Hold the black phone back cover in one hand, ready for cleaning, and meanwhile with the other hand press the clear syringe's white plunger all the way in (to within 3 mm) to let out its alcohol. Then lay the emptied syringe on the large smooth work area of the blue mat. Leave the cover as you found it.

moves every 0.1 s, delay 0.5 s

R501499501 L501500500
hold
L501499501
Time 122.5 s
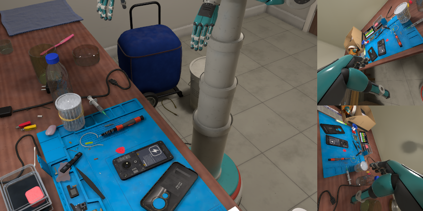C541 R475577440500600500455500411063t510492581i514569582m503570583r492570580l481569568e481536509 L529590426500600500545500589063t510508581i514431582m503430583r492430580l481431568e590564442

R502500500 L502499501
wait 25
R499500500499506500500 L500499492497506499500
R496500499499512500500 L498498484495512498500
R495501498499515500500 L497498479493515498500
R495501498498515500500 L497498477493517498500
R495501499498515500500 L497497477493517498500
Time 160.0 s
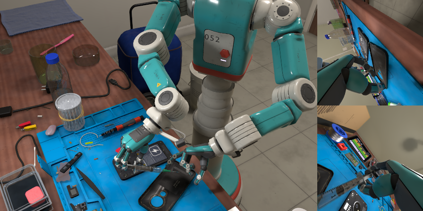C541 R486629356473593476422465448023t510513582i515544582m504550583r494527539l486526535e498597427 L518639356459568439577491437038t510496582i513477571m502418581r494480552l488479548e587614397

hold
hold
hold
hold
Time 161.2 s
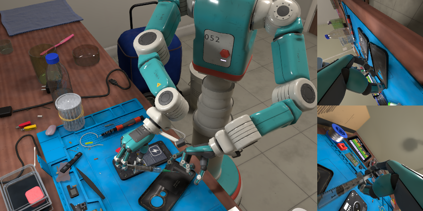C541 R486629356473593476422465448023t510513582i515544582m504550583r494527539l486526535e498597427 L518639356459568439577491437038t510496582i513477571m502418581r494480552l488479548e587614397

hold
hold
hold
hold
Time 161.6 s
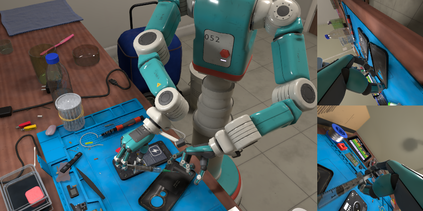C541 R486629356473593476422465448023t510513582i515544582m504550583r494527539l486526535e498597427 L518639356459568439577491437038t510496582i513477571m502418581r494480552l488479548e587614397

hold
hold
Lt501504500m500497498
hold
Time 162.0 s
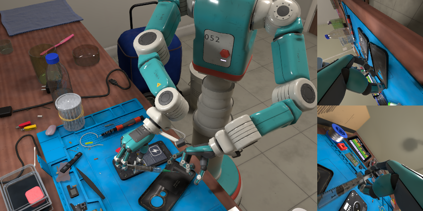C541 R486629356473593476422465448023t510513582i515544582m504550583r494527539l486526535e498597427 L518639356459568439577491437038t510496582i513477571m502418581r494480552l488479548e587614397

hold
Lt500503500m500498499
hold
Lt500503500
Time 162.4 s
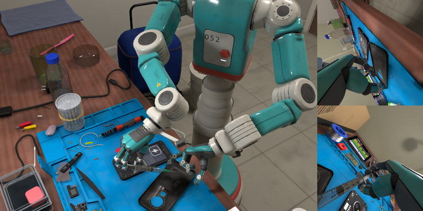C541 R486629356473593476422465448023t510513582i515544582m504550583r494527539l486526535e498597427 L518639356459568439577491437039t510496582i513477571m502418581r494480552l488479548e587614397

Lt500502500
hold
hold
hold
